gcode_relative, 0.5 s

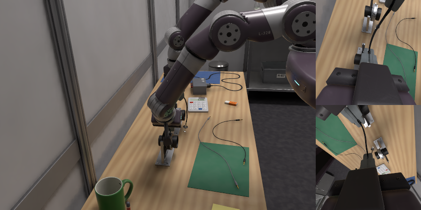R 526 -31 205, -3 -9 -99, 93 -38 1, 3. L 551 57 121, 1 -68 -73, -100 0 -1, 6. Base. Camera 397 925 632, 20 -88 -43, -98 -20 -5

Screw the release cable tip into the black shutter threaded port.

T1 G91 G1 X0.3 Y0.0 Z-0.2 A0.0 B0.0 C0.0 S0.0
T2 G91 G1 X-0.1 Y0.4 Z-0.1 A0.0 B0.0 C0.0 S20.6
